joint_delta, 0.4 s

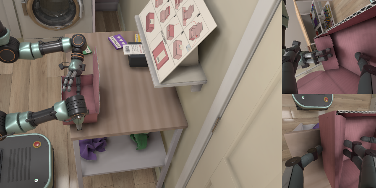R joints 1 -3 109 23 -108 -82, 413 -129 830, 1 42 -91, 1 91 42, 46, tips 0 -23 145, 12 40 146, -12 39 146. L joints 5 -9 94 53 -106 -102, 398 -12 877, -20 -85 -50, 34 42 -84, 126, tips 0 70 147, 12 -74 147, -12 -74 146. Torso joints 734. Base. Camera 421 -941 1967, 20 62 -76, 98 -19 10

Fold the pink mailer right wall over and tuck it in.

R503489492464498492492t500508500i500500500m500499501 L503507481498508493500t500536478i500499500m500500500 T499 B500500500
